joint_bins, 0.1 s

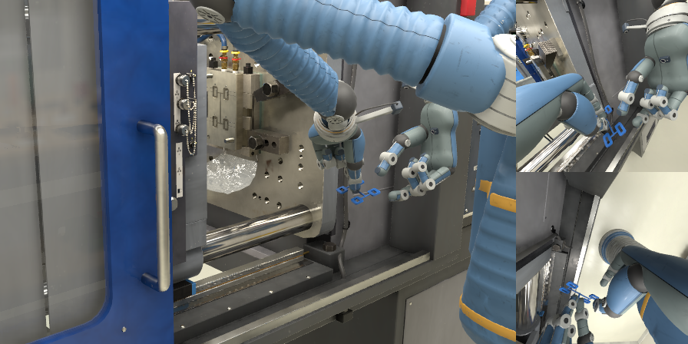R joints 130 36 33 129 129 24 -23, 481 -66 1194, 16 89 -43, -31 -37 -87, 23, tips 26 41 198, 27 110 200, 11 70 120, -18 65 107. L joints 114 37 48 129 20 29 -68, 545 -5 1193, 1 -36 -93, -82 53 -21, 0, tips 27 -63 198, 30 -88 200, 11 -72 103, -19 -68 91. Torso joints 512. Camera -460 1254 1651, 70 -66 -27, -69 -73 2

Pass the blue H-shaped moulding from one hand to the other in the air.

126 123 129 127 127 125 131 28 128 129 128 128 126 128 128 128 128 128 128 128 128 128 128 128 128 128 128 0 128 128 128 128 128 128 128 128 128 128 128 128 128
